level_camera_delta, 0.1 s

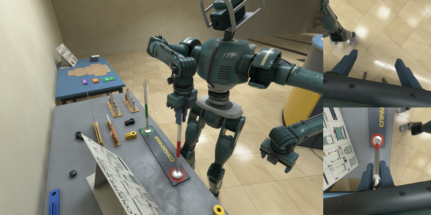R 74 370 513, 0 100 2, 76 -2 65, 15. L 476 554 464, 36 90 26, 58 0 -81, 82. Base. Camera 721, 0 52 85, 100 0 0

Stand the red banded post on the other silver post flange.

R501502500500500500485 L500500500 B500500500
